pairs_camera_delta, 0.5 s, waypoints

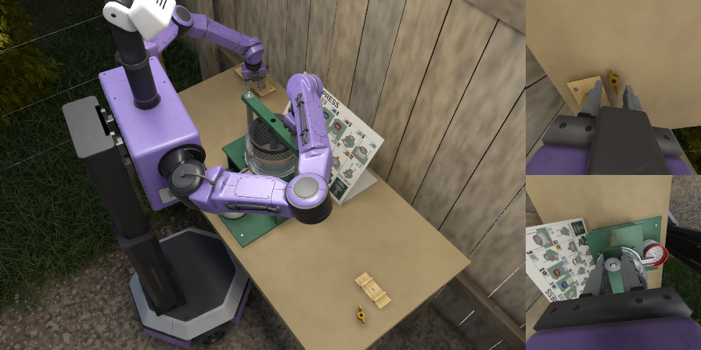R 112 -100 1342, 1 59 80, -82 47 -33, 29. L -37 -371 1930, 1 60 80, -98 17 -11, 40. Base. Camera 1394, -1 -59 -80

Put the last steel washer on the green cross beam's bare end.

R: position x=+0 y=+8 z=+11 grip=-29 | L: position x=-6 y=+22 z=+27 rotation rx=-0.2 ry=-7.0 rz=-9.4
